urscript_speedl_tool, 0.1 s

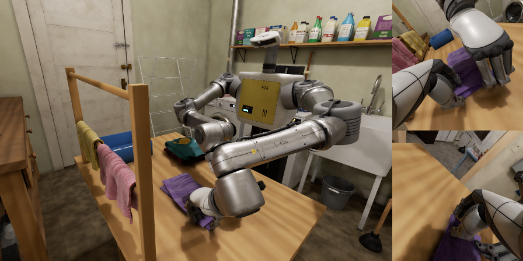R 116 428 489, -8 99 -7, 66 0 -75, 32, tips 15 26 134, 25 75 136, 7 75 135, -11 75 131. L 49 427 422, 7 99 16, 66 7 -75, 32, tips 15 -26 134, 25 -74 135, 6 -75 135, -12 -75 131. Base. Camera 1252, 1 34 94, 100 -4 0

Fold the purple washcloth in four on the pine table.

speedl(in_tool([0.010, 0.000, 0.013, 0.00, 0.00, 0.00]), a=5) # right
rq_move(176) # right
set_thumb([0.000, 0.000, 0.000]) # right
set_index([0.000, 0.000, 0.000]) # right
set_middle([0.000, 0.000, 0.000]) # right
set_ring([0.000, 0.000, 0.000]) # right
speedl(in_tool([0.002, 0.002, 0.011, 0.00, 0.00, 0.00]), a=5) # left
rq_move(175) # left
set_thumb([0.000, 0.000, 0.000]) # left
set_index([0.000, 0.000, 0.000]) # left
set_middle([0.000, 0.000, 0.000]) # left
set_ring([0.000, 0.000, 0.000]) # left
set_base([0.000, 0.000, 0.00])
